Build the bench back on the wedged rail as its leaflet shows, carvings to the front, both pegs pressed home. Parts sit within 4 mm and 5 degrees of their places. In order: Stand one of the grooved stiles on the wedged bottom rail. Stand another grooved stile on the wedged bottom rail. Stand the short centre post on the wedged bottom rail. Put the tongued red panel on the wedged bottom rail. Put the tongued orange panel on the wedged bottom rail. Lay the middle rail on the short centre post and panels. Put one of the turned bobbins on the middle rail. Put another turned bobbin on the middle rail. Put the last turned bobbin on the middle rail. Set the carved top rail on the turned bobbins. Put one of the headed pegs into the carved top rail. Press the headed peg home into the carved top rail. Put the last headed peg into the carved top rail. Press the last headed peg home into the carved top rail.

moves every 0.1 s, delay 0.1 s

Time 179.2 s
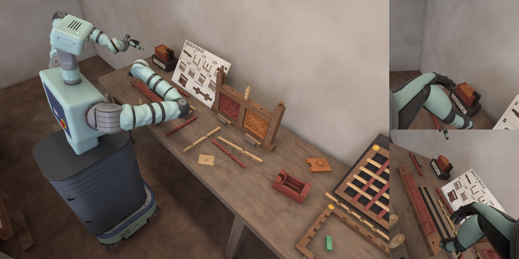C546 R440698523501600500547499588042t512512605i520567606m505567605e484674450 L410675602578550539545500411069t513502604i520420605m506420605e324624569

B467540500
B472534500
B478527501
B484519501
B490511500
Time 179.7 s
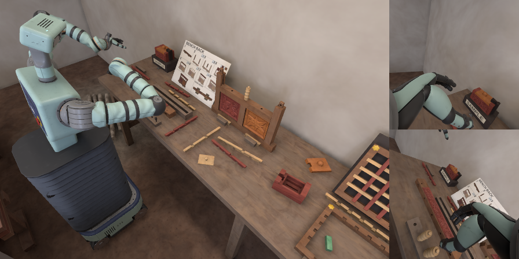C546 R415698526501600500547499588042t512512605i520567606m505567605e457674454 L384675606578550539545500411069t513502604i520420605m506420605e298624573

hold
hold
hold
hold
hold
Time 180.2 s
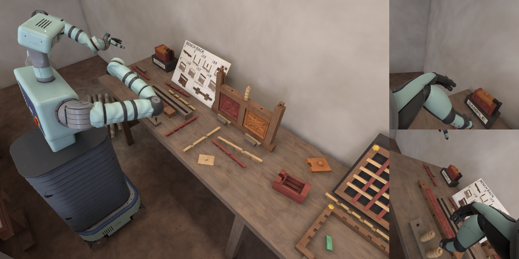C546 R414698526501600501547499588042t512512605i520567606m505567605e453674454 L384675606577550539545500411069t513502604i520420605m506420605e294624573

hold
hold
hold
R502502499
R502507501
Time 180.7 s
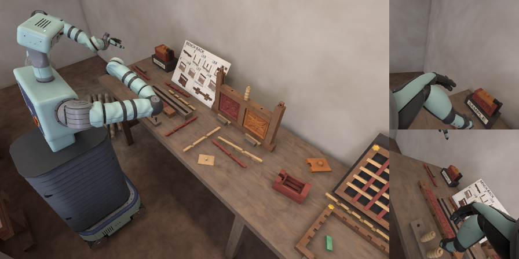C546 R414698527501600501547499588042t512512605i520567606m505567605e453674455 L383675606577550539545500411069t513502604i520420605m506420605e294624573

R504514502
R507520503
R508523504500500501500
R507522504
R505516502
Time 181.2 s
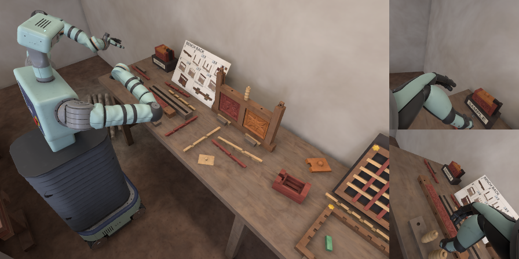C546 R417708529500600500547500588043t512512605i520567606m505567605e452681452 L383675606577550539545500411069t513502604i520420605m506420605e294624573

R503509501
R501503500
R500500499500501500500
hold
hold
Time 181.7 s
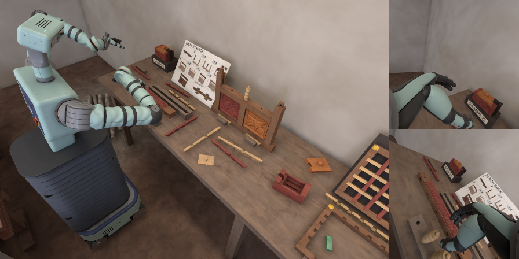C546 R418712530500600500548500588043t512512605i520567606m505567605e451685451 L383675606577550539545500411069t513502604i520420605m506420605e294624573

R499502499
R499507499t500502500i500498500m500498500
R500514499t501506500
R500519500t500502500
R499521500
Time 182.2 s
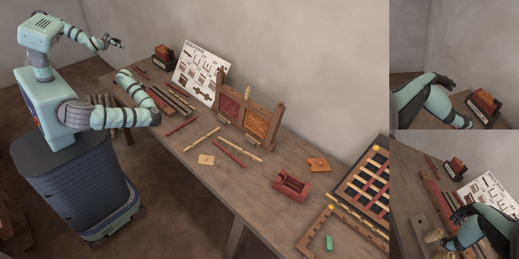C546 R418718530500600500548500588038t513515605i520565606m505565605e450687450 L383675606577550539545500411069t513502604i520420605m506420605e294624573

R499521500
R500518500t500499500
R500512499
R499507498
R499503499
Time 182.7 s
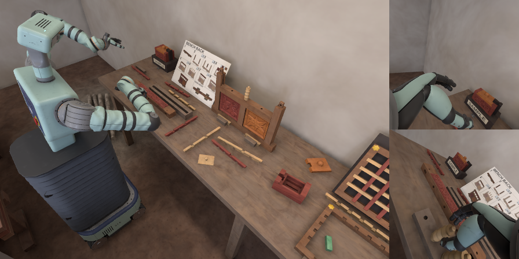C546 R418728531500600500548500588038t513514605i520565606m505565605e448693448 L383675606577550539545500411069t513502604i520420605m506420605e294624573

R500501499
hold
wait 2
Rt500505500i500494500m500495500
hold
Rt500505500i500494500m500495500
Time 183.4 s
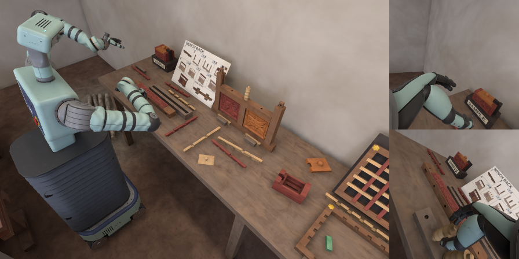C546 R418729531500600500548500588036t513515605i520564606m505564605e448694448 L383675606577550539545500411069t513502604i520420605m506420605e294624573

Rt500504500i500494500m500495500
Rt500504500i500494500m500495500
Rt500504500i500494500m500495500
Rt500505500i500494500m500495500
Rt500505500i500493500m500495500
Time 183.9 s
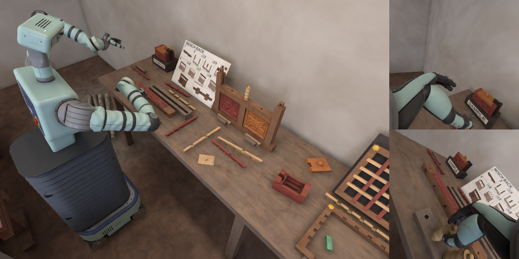C546 R418729531500600500548500588021t513522605i520554606m505556605e448694448 L383675606577550539545500411069t513502604i520420605m506420605e294624573

Rt500501499i499497499m500499499
Rt500506498i499497498m500498498
Rt501509497i499496498
Rt501509498
Rm500497500
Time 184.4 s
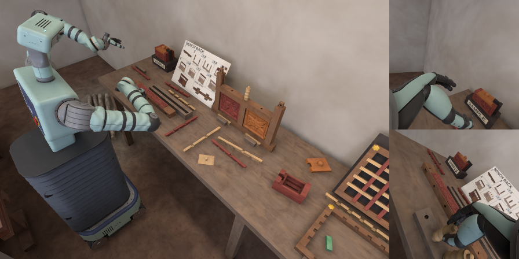C546 R418729531500600500548500588018t512522604i521552605m505554605e448694448 L383675606577550539545500411069t513502604i520420605m506420605e294624573

R500497499t501507499
R500494499
R499491498
R499485498
R500477499
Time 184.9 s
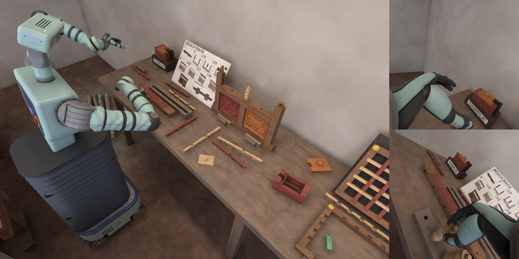C546 R418727531500600500548500588017t512523605i521552606m505553606e448693448 L383675606577550539545500411069t513502604i520420605m506420605e294624573

R500471499
R500468499
R500471498
R500479498
R500488499
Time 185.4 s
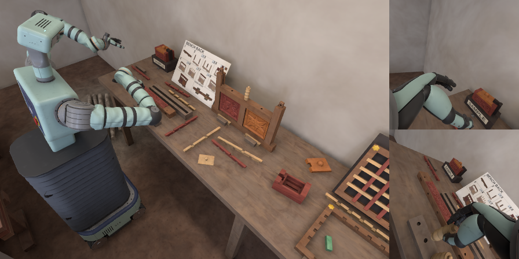C546 R418713531500600500548500588017t512523605i521552606m505553606e451686452 L383675606577550539545500411069t513502604i520420605m506420605e294624573

R500494499
hold
hold
hold
R505495497
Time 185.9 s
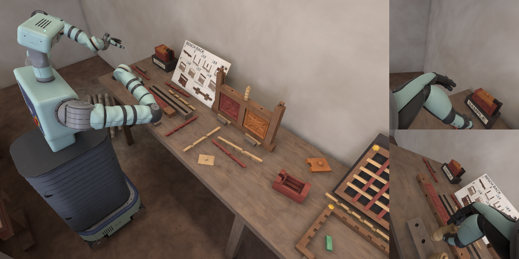C546 R418710531500600500548500588017t512523605i521552606m505553606e451684452 L383675606577550539545500411069t513502604i520420605m506420605e294624573

R511490495500502500500
R521482492500504499500
R531475490500506499500
R536471489500506499500
R538469488500507499500
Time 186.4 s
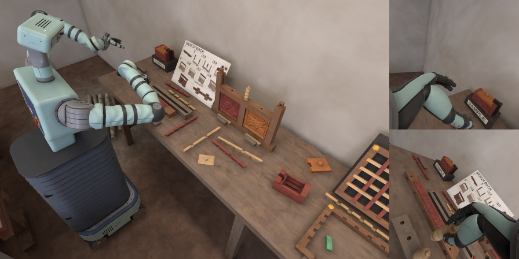C546 R429701528501600500554500584017t512523605i521552606m505553606e455679448 L383675606578550539545500411069t513502604i520420605m506420605e294624573

R538469488500507499500t502507498m500497498
R538469488499507498500
R538469488499507498500e507483488
R539468488500507499500e505485489
R539469488500507499500
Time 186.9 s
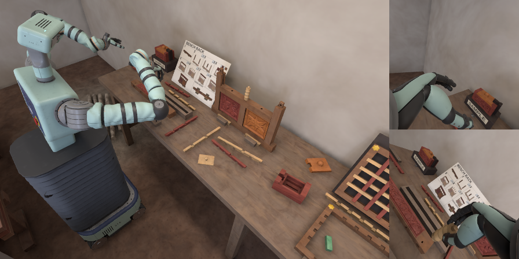C546 R451685522503600499564499576017t513523604i521552606m505553605e461667440 L383675606577550539545500411069t513502604i520420605m506420605e293624573

R538469488500507498500
R536471488499507498500
R533473489499506499500
R523480492500505499500 L499498499
R514487495
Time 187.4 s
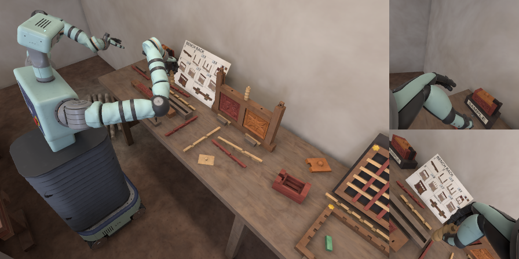C546 R471670517504600498573499568017t513523604i521552606m505553605e463657435 L383675606577550539545500411069t513502604i520420605m506420605e294624573

R506493497500501499500
hold
hold
hold
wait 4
B502498500
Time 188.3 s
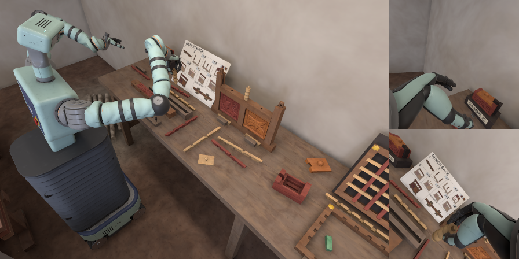C546 R474668516505600497575498567017t513523604i521552606m505553605e463656434 L383675606577550539545500411069t513502604i520420605m506420605e293624573

B508493500
B516485500
R504501499 B523477500
B530470500
Rt500508499m500498500 B537464499
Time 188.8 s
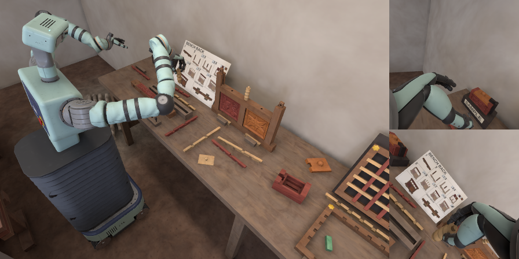C546 R482667516505600497575498567017t513523604i521552606m505553605e472656434 L391675606578550539545500411069t513502604i520420605m506420605e303624573

B541460499
B544457500
B546455500
B546455499
B543457499
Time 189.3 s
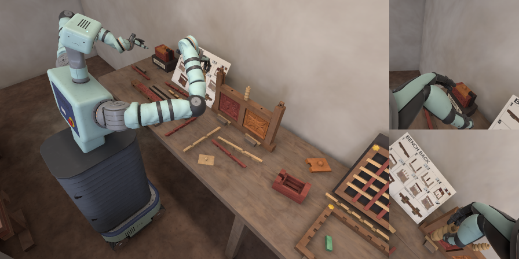C546 R515668515505600497575498567017t512523605i521552606m505554605e504656433 L424675605578550539545500411069t513502604i520420605m506420605e335624572

B540460500
B536465500
B530471499
B523478499
B516485500
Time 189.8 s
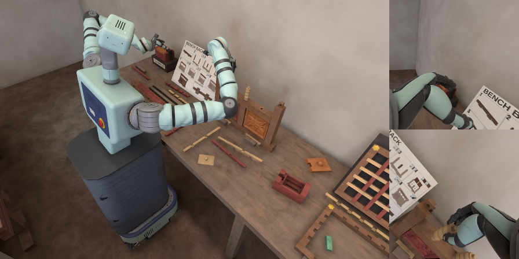C546 R546668512504600498575498566017t512523605i521552606m505554605e534655431 L455675602577550539544500410069t513502604i520420605m506420605e364624570

hold
hold
hold
hold
Rt502507498i498495499
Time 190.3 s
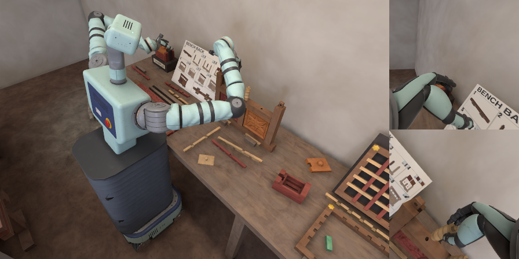C546 R550667512505600498575498566017t512523605i521552606m505554605e540655430 L459675602578550539544500410069t513502604i520420605m506420605e370624570

hold
hold
hold
hold
R498500499
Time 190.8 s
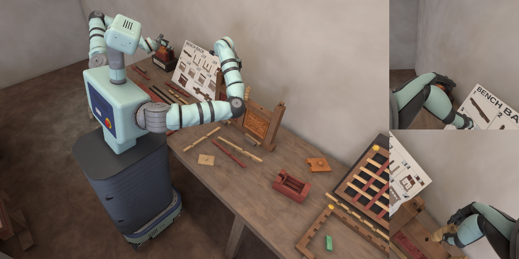C546 R551668512505600497575498566018t513523605i520552606m505554605e539656431 L460675603578550538544500410069t513502604i520420605m506420605e370624570

R500504499
R501509498
R500511498501501501500
R500509498
R500504498
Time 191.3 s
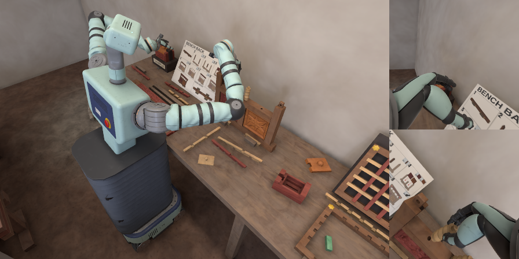C546 R551672512504600498575498566018t513523605i520552606m505554605e540658430 L460675603578550538544500410069t513502604i520420605m506420605e370624570

R499501499
R499500499
hold
hold
hold
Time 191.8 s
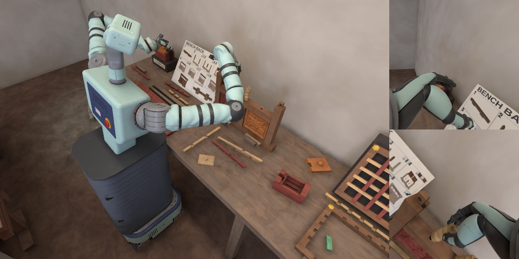C546 R551673512504600498575498566018t513523605i520552606m505554605e540659429 L460675603578550538544500410069t513502604i520420605m506420605e370624570

Rt500507498
hold
hold
R500498498
hold
R499498499
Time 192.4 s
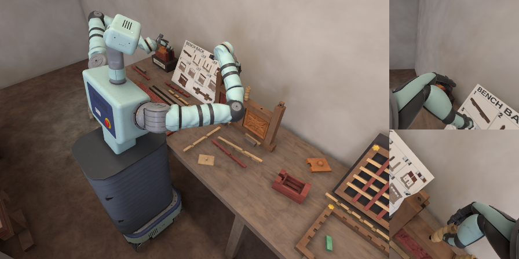C546 R551673512504600498575498566017t512523604i520552606m505554605e540659429 L460675603578550538544500410069t513502604i520420605m506420605e370624570

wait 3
R500499498
R500500498501500500500
R500501499502500500500
R500501499502500500500
R500500498502500499500
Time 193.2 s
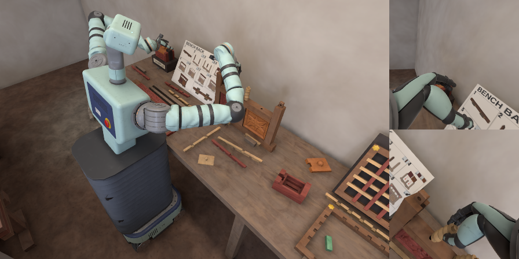C546 R551674512504600500575498566017t512523604i520552606m505554605e540660428 L460675603578550538544500410069t513502604i520420605m506420605e370624570

hold
R499500499501500500500
hold
hold
hold
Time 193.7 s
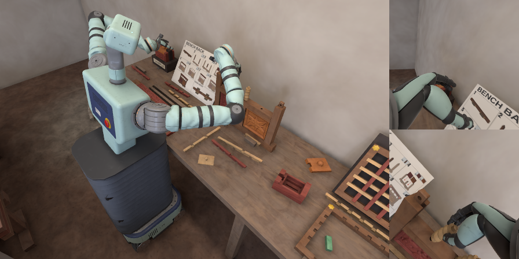C546 R551675512504600502575496566017t512523604i520552606m505554605e540661427 L460675603578550538544500410069t513502604i520420605m506420605e370624570

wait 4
R500500498
R500501498
R499502499
R499503499501500499500
R499503499
R499502499
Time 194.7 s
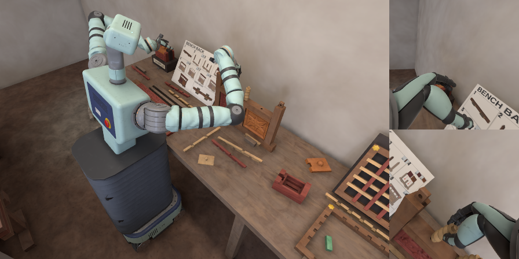C546 R551676512505600502575495565017t512523604i520552606m505554605e540662427 L460675603578550538544500410069t513502604i520420605m506420605e370624570

R499502499
hold
hold
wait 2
R500499499500500501500
R500500499
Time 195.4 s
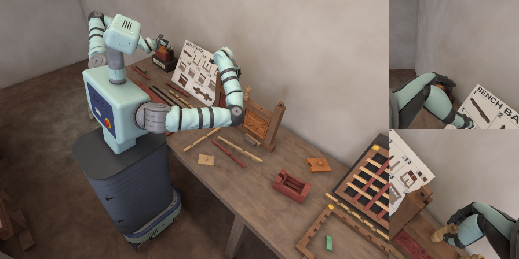C546 R551678512505600503575495565017t512523604i520552606m505554605e540663427 L460675603578550538544500410069t513502604i520420605m506420605e370624570

R499501499
R499502498500500501500
R499502498
hold
R499500499
